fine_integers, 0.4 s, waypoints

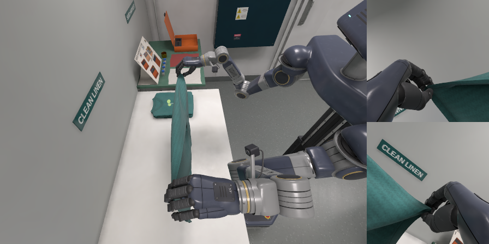R 577 -342 481, 59 0 -81, 81 0 59, 0, tips 17 45 122, 20 60 126, 4 59 125, -13 53 122, -28 55 109. L 578 321 632, 75 0 -66, -66 1 -75, 0, tips 15 -48 121, 23 -58 125, 4 -57 124, -13 -52 122, -28 -54 110. Base. Camera 539 427 1030, 4 -62 -78, -100 1 -5
57704,-34153,48070,18662,18610,6065,2,1653,4475,12199,2048,6050,12609,443,5905,12549,-1278,5289,12162,-2799,5489,10929,57786,32145,63184,-17089,17252,-7787,0,1531,-4761,12075,2309,-5817,12537,425,-5654,12390,-1258,-5228,12152,-2764,-5433,10953,0,0,0

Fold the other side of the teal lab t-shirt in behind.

64935,-34530,48255,18772,18651,5891,0,1832,6767,11013,2019,4257,11927,475,4961,12107,-1280,5377,12165,-2784,5581,10931,65068,31845,63390,-17241,17359,-7641,34,1882,-6652,11088,2032,-4135,11832,409,-5111,12185,-1261,-5317,12156,-2750,-5525,10955,13,-2,-3
